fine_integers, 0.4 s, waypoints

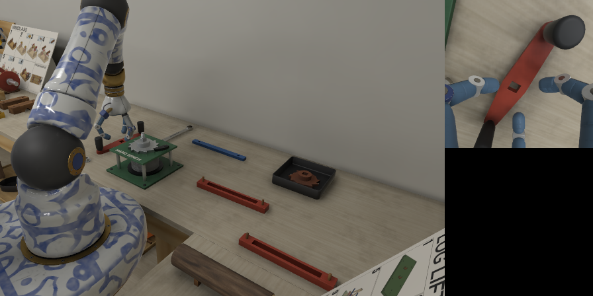R 394 407 26, 0 1 -100, -16 99 1, 57, tips 0 -36 138, 32 18 137, -32 18 138. Base. Camera -86 -556 517, 63 63 -46, 71 -70 3
39396,40690,2617,-2464,31314,100,5694,0,-3642,13775,3183,1805,13737,-3164,1800,13807,0,0,0

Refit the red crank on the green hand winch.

39468,40736,176,-2400,31340,87,5626,0,-3601,13729,3123,1755,13696,-3155,1790,13774,8,-5,0
